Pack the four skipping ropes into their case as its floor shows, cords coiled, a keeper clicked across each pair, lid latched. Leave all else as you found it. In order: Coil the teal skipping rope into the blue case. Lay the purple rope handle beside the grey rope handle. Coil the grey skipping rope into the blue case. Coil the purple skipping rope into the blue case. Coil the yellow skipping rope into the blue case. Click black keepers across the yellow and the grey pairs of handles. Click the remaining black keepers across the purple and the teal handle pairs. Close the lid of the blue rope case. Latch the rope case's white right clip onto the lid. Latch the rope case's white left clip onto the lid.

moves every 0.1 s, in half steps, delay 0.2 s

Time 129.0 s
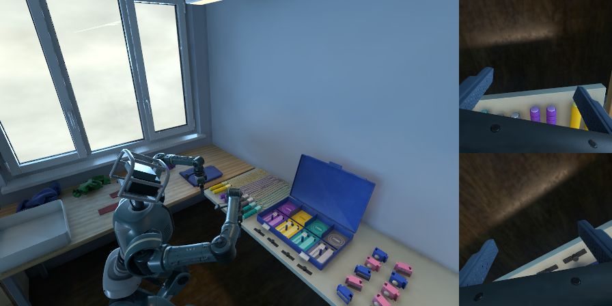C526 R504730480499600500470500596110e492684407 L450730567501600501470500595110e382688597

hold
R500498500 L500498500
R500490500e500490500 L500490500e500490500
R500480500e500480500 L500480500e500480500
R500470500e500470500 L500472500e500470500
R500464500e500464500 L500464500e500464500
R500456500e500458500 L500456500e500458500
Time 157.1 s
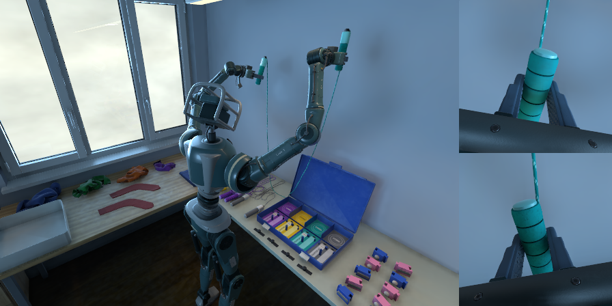C526 R631524523577507563437500577030e576589461 L549551626589524539460500592030e449592619

R517486481 L450412593508480487500e501478482
L443420600508480487500e502482484
L444428594508482487500e505482483
L447434589506484489500e511480480
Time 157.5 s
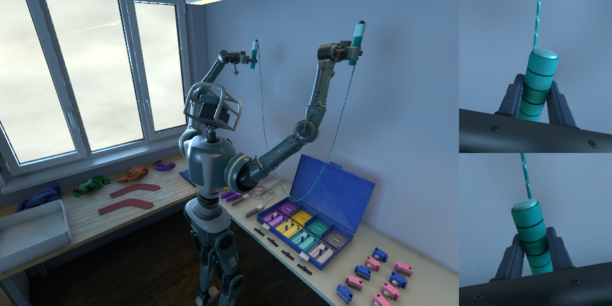C526 R637520517579504561439500580030e574587461 L538531646585512552448499585030e450587615

L459450565505486491500e513482482
R500500498 L472468543503490493500
L487484522
hold
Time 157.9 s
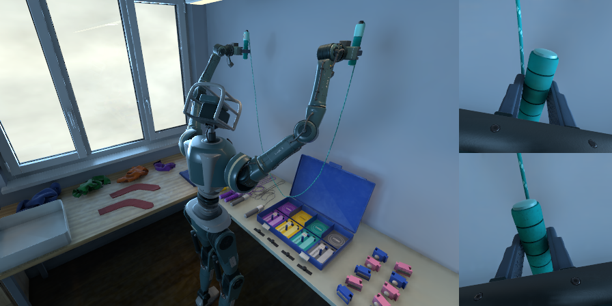C526 R637521517580505560439500580030e574587461 L529520660580505560440500580030e452583611

hold
hold
hold
hold
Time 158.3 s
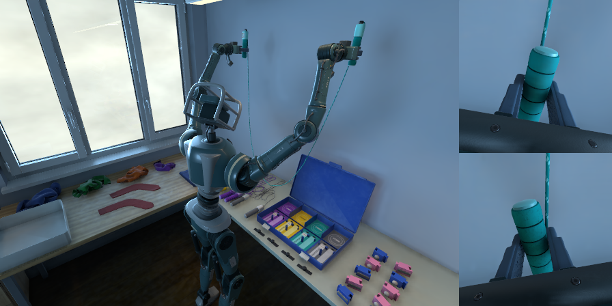C526 R637520517579505561439500580030e574587461 L528519661580505560439500580030e453583611

hold
hold
hold
hold
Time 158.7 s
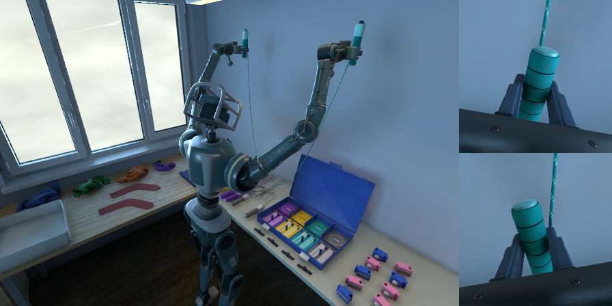C526 R636520517579505561439500580030e574587461 L528519661580505560439500580030e453583611

hold
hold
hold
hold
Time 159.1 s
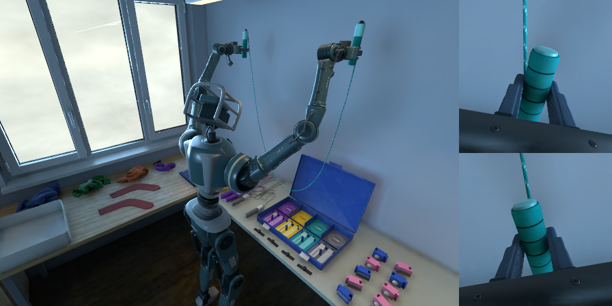C526 R636520517579505561439500580030e574587461 L528519661580505560439500580030e453583611

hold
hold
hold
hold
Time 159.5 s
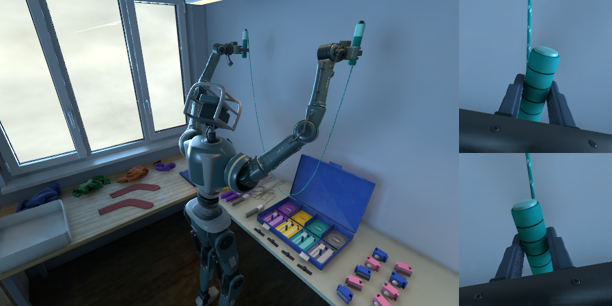C526 R636520517579505561439500580030e574587461 L528519661580505560439500580030e453583611

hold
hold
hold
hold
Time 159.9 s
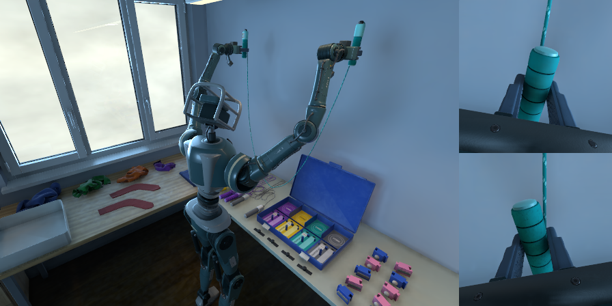C526 R637520517579505561439500580030e574587461 L528519661580505560439500580030e453583611

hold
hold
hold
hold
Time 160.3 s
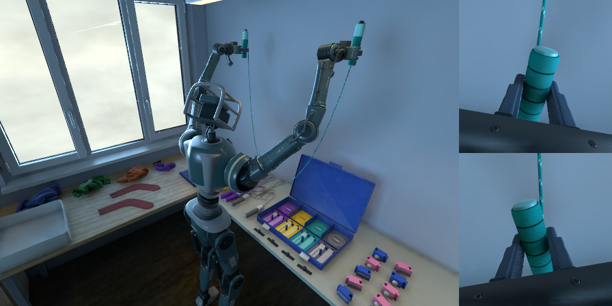C526 R637520517579505561439500580030e574587461 L528519661580505560439500580030e453583611

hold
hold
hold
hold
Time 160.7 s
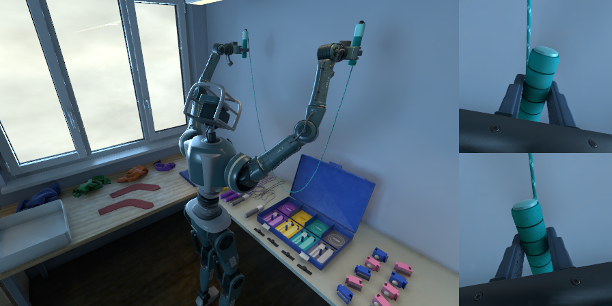C526 R637520517579505561439500580030e574587461 L528519661580505560439500580030e453583611

B499499500
B499496500
R500498498 B500492500
B501488499
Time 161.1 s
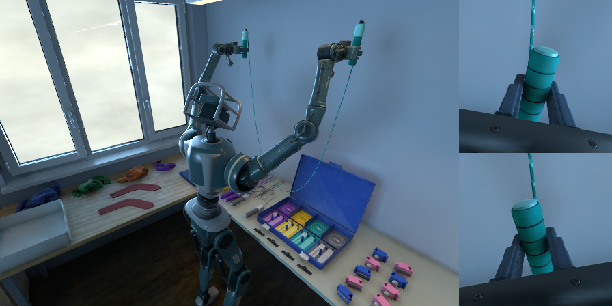C526 R636520517579505561439500580030e575587460 L528519661580505560439500580030e453583610

B500485499
B500482499
B500478499
B500475499
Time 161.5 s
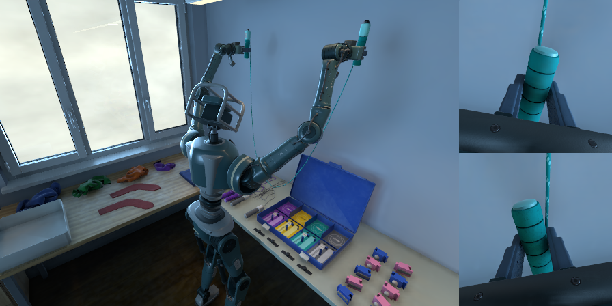C526 R641520512580505560440500580030e578586456 L533519656580505560440500580030e457583605

B500473499
B500471499
B500468499
B500467499
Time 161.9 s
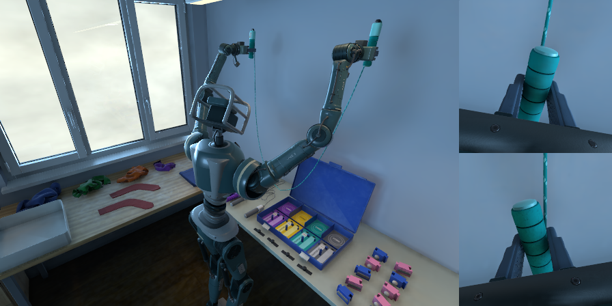C526 R648520502580505560440500580030e585586446 L541519646580505560440500580030e465583596

B500465499
B500463498
B500462498
B500461499
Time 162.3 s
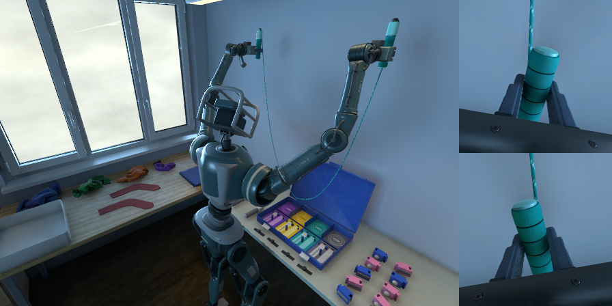C526 R657520489580505560440500580030e595586434 L551519634580505560440500580030e475583585

B500461499
B500461498
B500462498
B500462499
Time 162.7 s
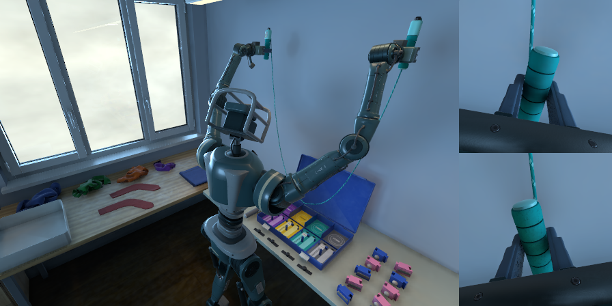C526 R668520475580505559441500580030e605586420 L562519621580505559441500580030e486583571

B500463499
B500464498
B500466498
B500468499
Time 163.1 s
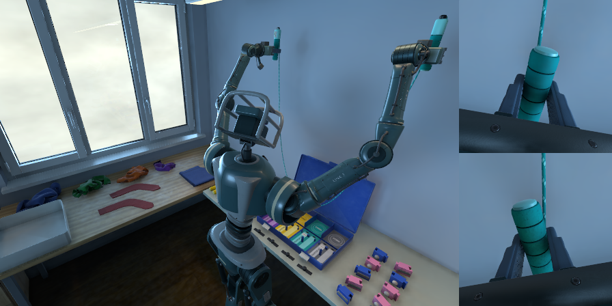C526 R679520460581505559441500581030e615586407 L574519606581505559441500581030e496583559

B500470499
B500472499
B500475499
B500478499
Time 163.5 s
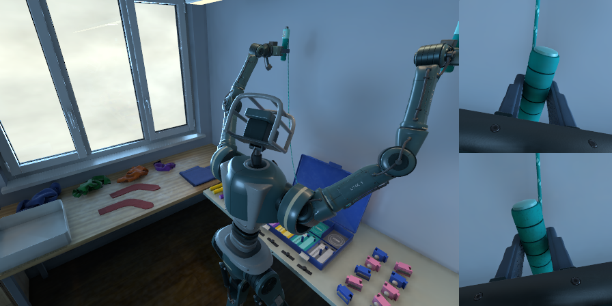C526 R686520450581505559441500581030e623586396 L581519597581505559441500581030e505583548

B500481499
B500484499
B500487500
B500491500
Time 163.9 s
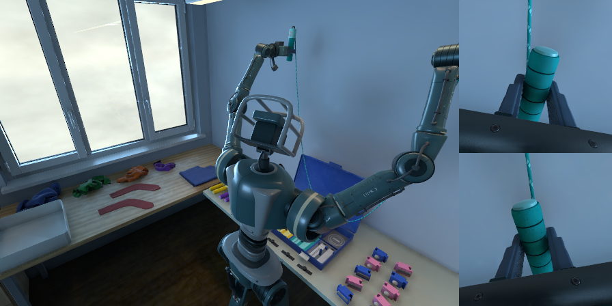C526 R692520442581505558441500581030e628586389 L587519589581505558442500581030e510583541

B500495500
hold
hold
hold
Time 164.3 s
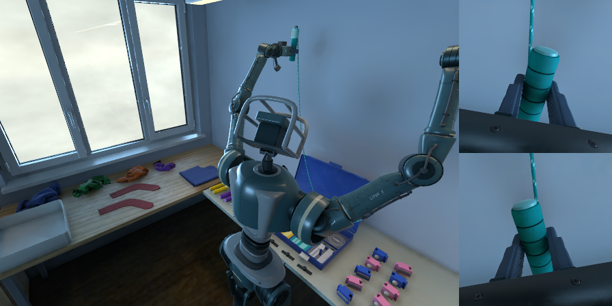C526 R693520441581505559441500581030e629586387 L588519588581505558441500581030e512583539

hold
hold
hold
hold
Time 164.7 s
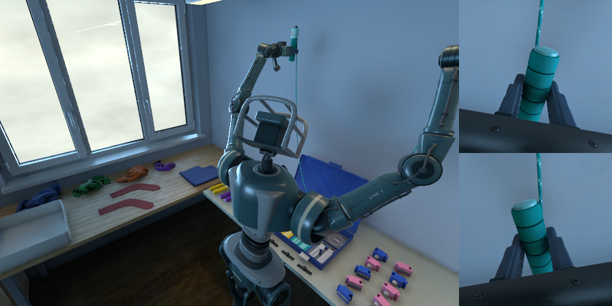C526 R693520441581505558441500581030e629586387 L588519588581505558442500581030e512583539

hold
hold
hold
hold
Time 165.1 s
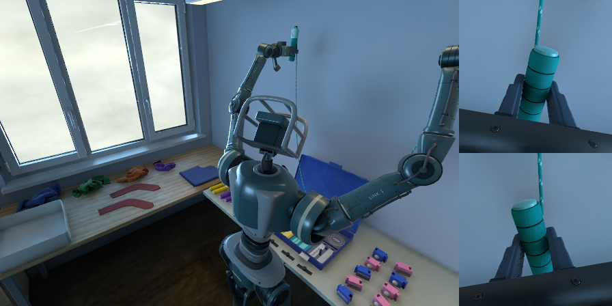C526 R693520441581505558441500581030e629586387 L588519588581505558442500581030e512583539

hold
R478500540500494500500 L498500484
R456500580500488500500 L499500466
R442502596500488500500 L518498449500504500500
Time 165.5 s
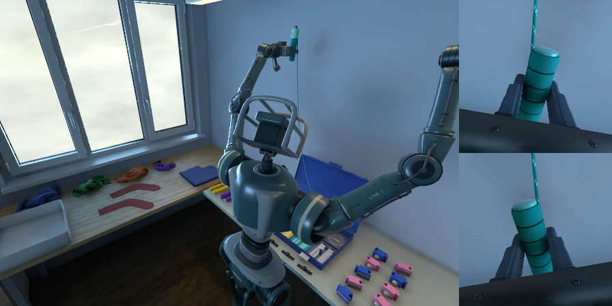C526 R691520444580505560440500580030e629586388 L588519586581505558442500581030e511583540

R439502590500488500500 L543500439500510500500
R435502593500488500500e491488534 L565500423500512500500
R432502599500488500500e486486541 L572498416500512500500
R425502607500486500500e481486549 L572498416500512500500
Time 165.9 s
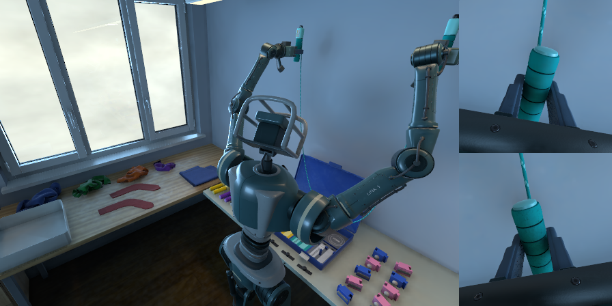C526 R678521464574505567433500574030e628585395 L596519573584504554446500584030e513582539

R425504607500486500500e478486556 L568500419500512500500
R429504606500488500500e475486559 L569500421500512500500
R433504601500488500500e471486559 L567500423500512500500
R435504593500490500500e468488557 L560498430502512500500
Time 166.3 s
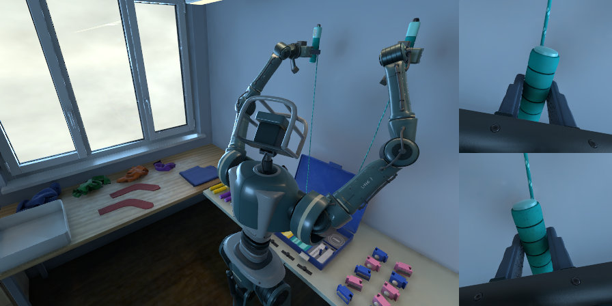C526 R662521487568505573426500568030e623582407 L612519555588505546454500589030e522580532

R440504584500490500500e468490555 L553498439502510498500
R449504575500492500500e467492550 L543500453500508498500
R459506561498494502500e470494541 L535500464500506500500
R472510543e480498527 L521500481
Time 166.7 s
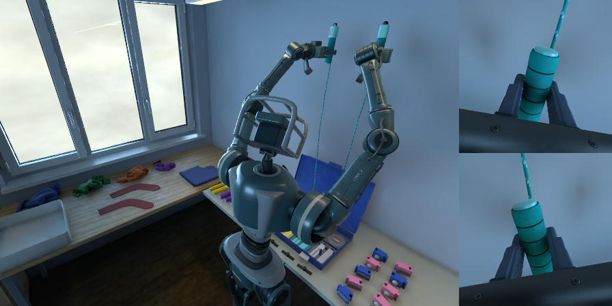C526 R648522508562506578422500562030e616579419 L625519541592504539461500592030e529578527

R482514527498498500500 L511500492500502500500
R488522516496498503500 L506500499
R491528509 L504498501
R497520505498500502500
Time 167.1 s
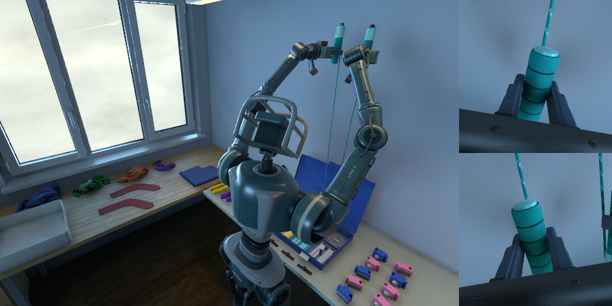C526 R645525513561508579421500561030e614580423 L627519540592504538462500593030e532578524

R500508500
hold
hold
hold
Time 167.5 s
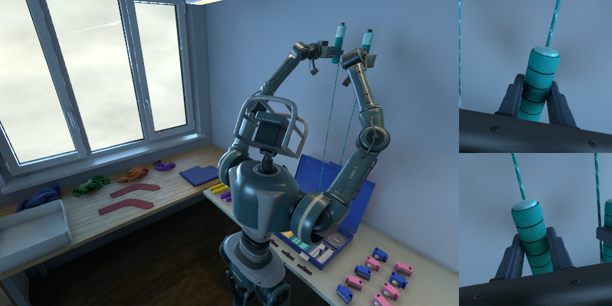C526 R644528514561509579421500561030e615580423 L627519540592504538462500593030e532578524

hold
hold
hold
R494512501496502501500 L495500505
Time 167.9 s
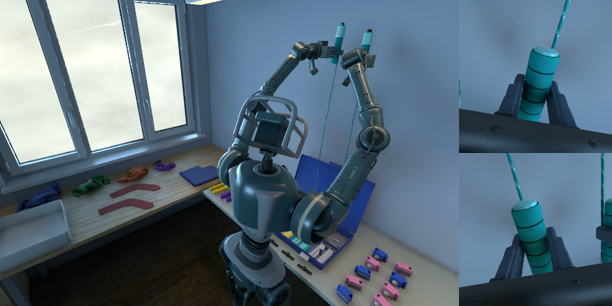C526 R644528514561509579421500561030e615580423 L627519540592504538462500593030e532578524

R488526502494502503500 L491500507
R482540503495500505500 L485500510
R480548503493500507500 L483500511
R479556505491500507500 L485500510
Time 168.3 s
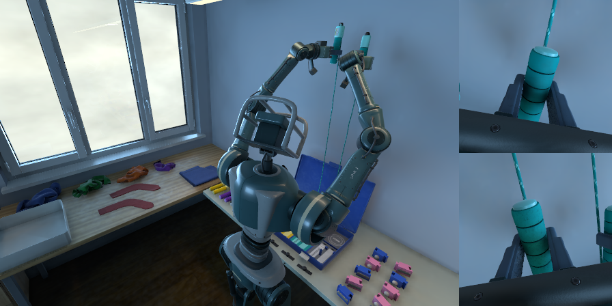C526 R642533514561512578421500561030e617582422 L626519541592504538462500593030e531578525

R476560504491500507500 L485502510
R478562503491500507500e519510489 L487500508
R480558501489500508500 L488500504
R480556499491500507500 L492500499
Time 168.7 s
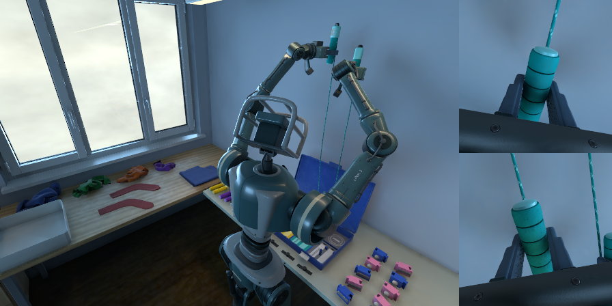C526 R637546515560520577421500562030e622584420 L622519543592504538462500593030e528579528

R482554499491498507500 L495498497
R484554498491500505500 L497498494
R483554497491500505500 L497500494
R483554497491500507500 L495500495
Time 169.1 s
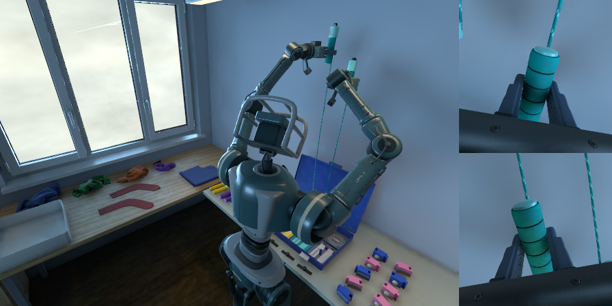C526 R633557515559529576421500561030e625587419 L621519543592504538462500593030e527579529

R486554498491500507500 L497500494
R486554498491500507500e511510494 L499500494
R487556496491500507500e511510492 L499500496
R489554494491500507500e513512494 L499500496
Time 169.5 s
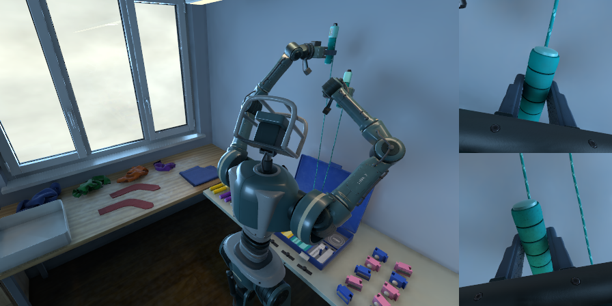C526 R629571514557537573421500561030e628590419 L621519542592504538462500593030e527578529

R491556493491500507500e514516496 L499498496
R493556493491500507500 L501498496
R495556493491500505500 L503500495
R495554493491500505500 L503500495
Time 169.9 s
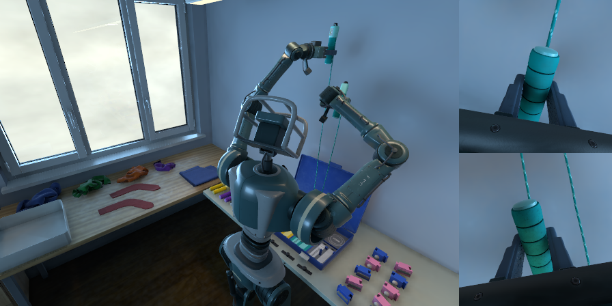C526 R627582513555544571421500561030e631593418 L621519541592504538462500593030e527578528

R495556493491500507500 L503500495
R495556493491500507500 L503500495
R495556493491500507500 L503500493
R495556493491500507500e512514496 L503500493
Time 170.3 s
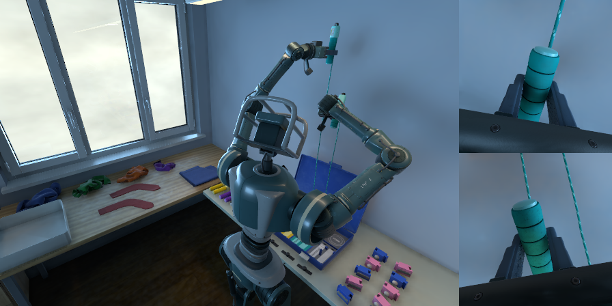C526 R626594511553551568421500561030e634597417 L621519540592504538462500593030e527578528

R495556495491500507500e510512497 L503500493
R495556493491500507500 L503500495
R495558493489500508500 L503500495
R495558493489500508500 L504498497
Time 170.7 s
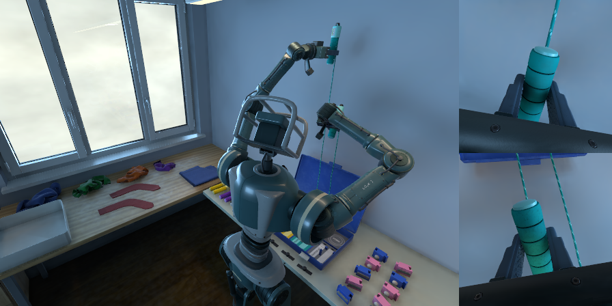C526 R625608509549560563421500561030e637601417 L622519539592504538462500593030e528578527

R495558495491500507500 L503498495
R495558495491500507500
R495558495491500507500 L501500496
R495558495491500507500 L502500498
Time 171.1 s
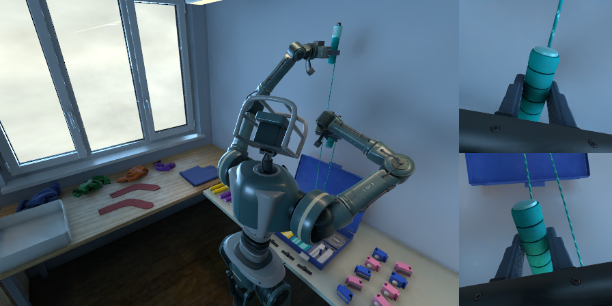C526 R624619508546566559421500561030e639606417 L623519538592504538462500593030e528578527

R495560495491500507500 L502500498
R497560494491500507500e508518499
R495560495491500507500 L502500498e495496497
R495560495491500507500
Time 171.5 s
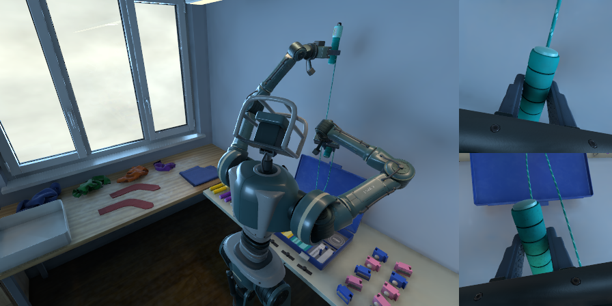C526 R623632507543572555421500561030e641610418 L623519538592504538462500593030e529578526

R495562495491500507500
R497564494491500507500 L500500500
R497564494489500508500 L502500500
R495564495489500508500 L502500498
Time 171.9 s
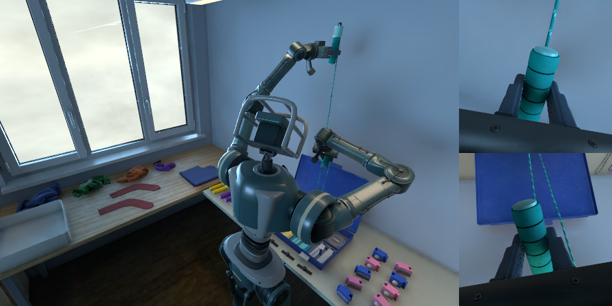C526 R622646506538578549421500561030e643616419 L623519537592504538462500593030e528577526

R495564495491500507500
R495566495491500507500
R495568497489500508500e505526505 L502500500
R493570497489502508500 L502500498
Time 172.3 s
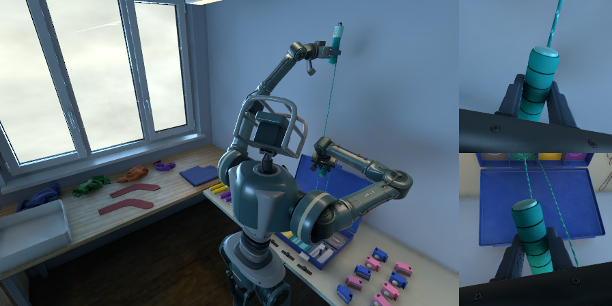C526 R621660505534584543421500561030e645623420 L624519537592504538462500593030e528577526

R493570497491504507500
R493572497489504508500
R494572499489504510500 L502500500
R494574499489506510500 L502500498
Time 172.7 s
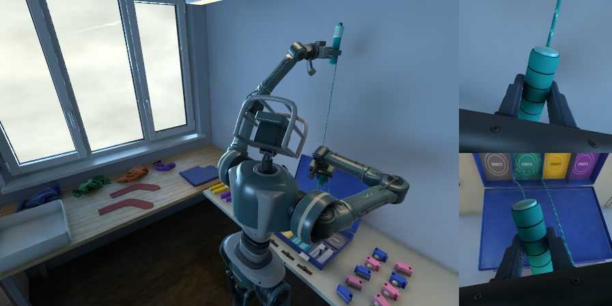C526 R620677504529589534423501563030e645630422 L624519537592504538462500593030e528577526

R492574499489506510500e498532512
R492574499489506510500e493532519 L501498496
R492574501489506510500e494536515
R492578501489508510500e491540520 L503500495
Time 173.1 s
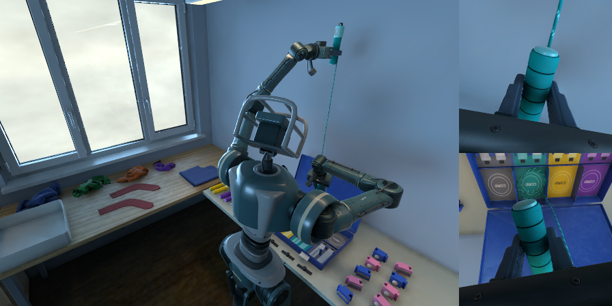C526 R618691504524593527425500566030e644637426 L624519536592504538462500593030e529577525

R492578501489508510500e491538518 L505500495
R492578501489508510500 L507500493
R492578503492508511500 L506502489
R490584503492510511500 L508502487
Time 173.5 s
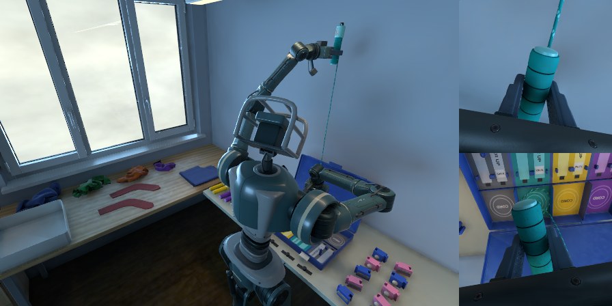C526 R617708504518597517429501571030e642646430 L625519535592504538462500593030e529577524

R491588505490512512500 L510502486
R491588505490512512500 L512502486
R492584503492512511500 L512502484
R496580501492508511500e480540513 L511504482500500502500
